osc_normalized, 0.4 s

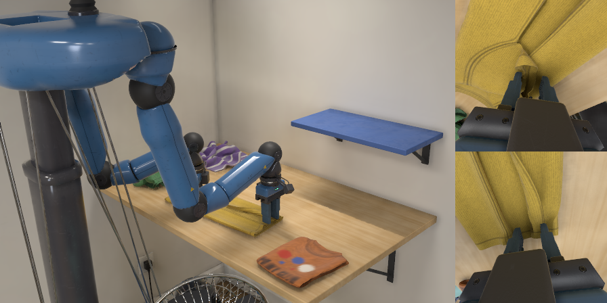R 481 -233 24, 0 0 -100, 100 9 1, 34. L 382 26 28, 6 5 -100, -79 -61 -7, 34. Base. Camera -617 -1297 815, 62 71 -34, 75 -67 -4

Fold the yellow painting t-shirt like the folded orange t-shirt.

[-0.079, -0.005, 0.040, -0.006, -0.032, 0.000, 0.29, -0.073, -0.059, 0.034, 0.037, -0.058, 0.000, 0.28, 0.000, 0.000, 0.000]
